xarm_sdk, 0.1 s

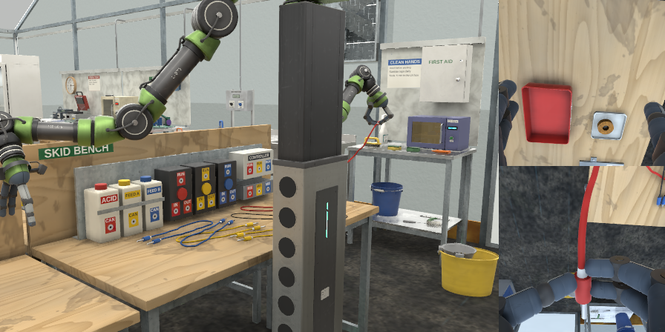R 25 -734 393, 4 -25 -97, 99 17 -1, 7, tips 0 -12 127, 12 11 130, -12 13 130. L 317 714 221, 0 0 -100, -100 0 0, 126, tips 0 75 145, 12 -74 147, -12 -74 147. Base. Camera -933 1217 546, 65 -74 -16, -75 -66 0
right.set_servo_cartesian([25.2, -734.4, 393.5, -179.6, 14.6, 100.0])
right.set_gripper_position(48)
right.move_thumb(0.0, -12.4, 126.5)
right.move_index(11.5, 10.6, 129.8)
right.move_middle(-11.5, 13.2, 130.3)
left.set_servo_cartesian([317.3, 713.9, 221.3, 179.9, -0.1, -90.0])
left.set_gripper_position(850)
left.move_thumb(0.0, 75.2, 145.4)
left.move_index(11.5, -74.1, 146.5)
left.move_middle(-11.5, -74.1, 146.5)
base.move(0.0, 0.0, 0.0)

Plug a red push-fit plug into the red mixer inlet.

right.set_servo_cartesian([-18.3, -752.1, 430.4, -179.1, 14.9, 89.6])
right.set_gripper_position(0)
right.move_thumb(0.0, 0.7, 118.7)
right.move_index(11.5, -0.3, 123.3)
right.move_middle(-11.5, 0.6, 123.6)
left.set_servo_cartesian([317.5, 713.8, 221.4, 179.9, -0.1, -90.0])
base.move(0.1, 0.1, 0.0)
